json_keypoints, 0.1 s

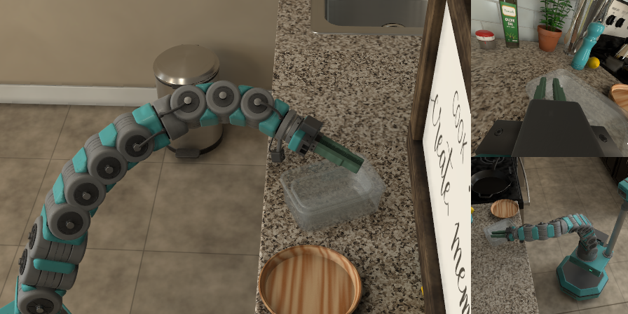R 661 -404 989, 37 -88 -31, -90 -41 11, 13. Camera -253 -1161 2108, 45 57 -68, 76 -65 -4
{"arm": {"points": [616.5, -298.8, 1025.6, 675.4, -397.4, 987.1, 645.6, -411.1, 990.7]}}

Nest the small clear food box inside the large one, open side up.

{"arm": {"points": [614.1, -294.2, 1040.3, 673.5, -393.7, 1005.0, 643.7, -407.3, 1008.6]}}
